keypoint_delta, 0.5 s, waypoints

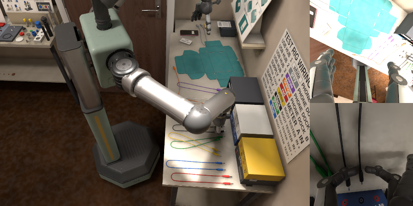R 312 1070 664, 5 99 11, -2 -11 99, 13, tips 0 -16 128, 23 103 129, 0 15 131, -23 103 129. L 251 729 1135, 0 100 0, 36 0 -93, 126, tips 0 76 145, 23 -74 147, 0 -74 147, -23 -74 147. Base. Camera 1891, -2 79 62, 100 2 0

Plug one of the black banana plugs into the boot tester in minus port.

R501502499500499514501502488t500508501i500500500m500491500r500500500 L501500500499501499500501499 B500500500
